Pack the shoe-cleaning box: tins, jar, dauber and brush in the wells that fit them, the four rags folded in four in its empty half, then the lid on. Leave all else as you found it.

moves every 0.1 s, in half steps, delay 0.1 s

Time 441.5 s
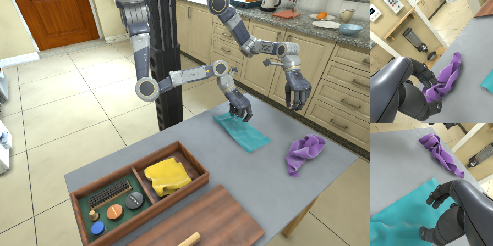C540 R557648433501600499577499437044t515517624i524576625m506576625r490540566l479539560e459607429 L607627424503597474488526596029t515475624i523431625m506431625r490459566l479461559e586606535

R502524482498532501500e526502508
R504524482500532500500e527498506
R504522482500530500500
R501514491500518500500
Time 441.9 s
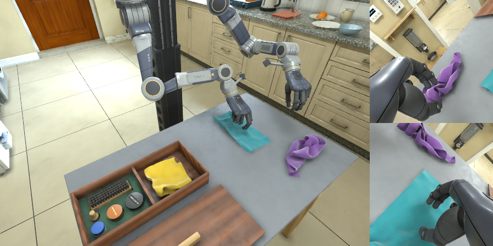C540 R558654428501600499557499418044t515517624i524576625m506576625r490540566l479539560e465608432 L607627424503596474488526596029t515475624i523431625m506431625r490459566l479461559e586606535

hold
R496500501500502500500
hold
hold
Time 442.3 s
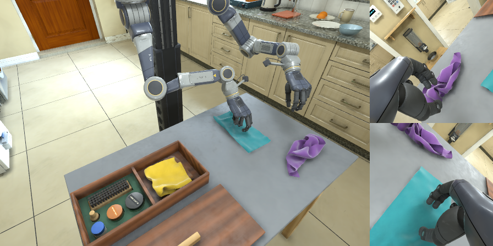C540 R558655428501600499554499416044t515517624i524576625m506576625r490540566l479539560e466608433 L607627424503596474488526596029t515475624i523431625m506431625r490459566l479461559e586606535

R501506502
R501514502
R498516501
R498516501
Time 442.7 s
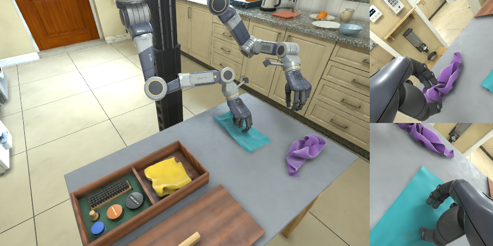C540 R559657428501600499555499416044t515517624i524576625m506576625r490540566l479539560e466608433 L607627424503596474488526596029t515475624i523431625m506431625r490459566l479461559e586606535

R498518501
R498516501
R496512501
hold
